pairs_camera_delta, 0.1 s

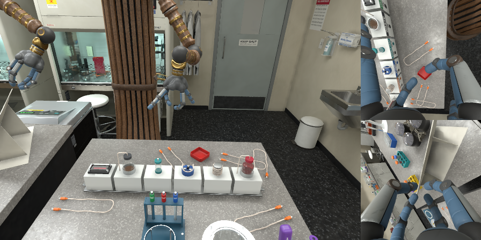R -814 -181 1080, -51 86 0, 86 50 8, 30, tips 0 -25 179, 25 0 179, 0 25 179, -24 0 179. L -42 -69 1176, -15 91 40, -62 -40 67, 34, tips 0 27 163, 146 0 158, 0 -27 163, -146 0 157. Base. Camera 812, 2 -88 -47

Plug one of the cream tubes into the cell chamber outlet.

R: position x=+25 y=-6 z=-4 rotation rx=+0.0 ry=-8.3 rz=-2.2 grip=+1 thumb thumb_x=+0 thumb_y=+1 thumb_z=+0 index index_x=+0 index_y=+0 index_z=+0 middle middle_x=+0 middle_y=+0 middle_z=+0 ring ring_x=+0 ring_y=+0 ring_z=+0 | L: position x=+0 y=+0 z=+0 grip=+1 thumb thumb_x=+0 thumb_y=+0 thumb_z=+0 index index_x=+0 index_y=+0 index_z=+0 middle middle_x=+0 middle_y=+0 middle_z=+0 ring ring_x=+0 ring_y=+0 ring_z=+0 | base forward=+0 left=+0 turn_left=+0.0
